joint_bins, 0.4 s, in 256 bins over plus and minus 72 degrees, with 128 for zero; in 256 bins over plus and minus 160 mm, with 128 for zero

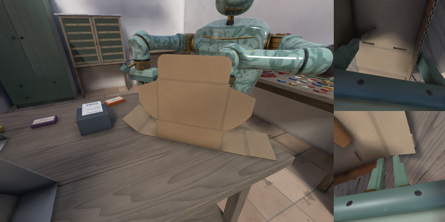R joints 110 31 -89 78 130 -113 79, 622 -180 111, 0 1 -100, 11 -99 -1, 15. L joints 104 31 -88 103 113 -108 25, 561 118 73, 17 2 -98, -97 -15 -17, 104. Torso joints 170. Base. Camera 1064 239 365, -72 -50 -48, -57 82 -1

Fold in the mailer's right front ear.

122 131 140 127 135 140 119 162 128 128 128 128 128 128 128 240 128 128 128 128
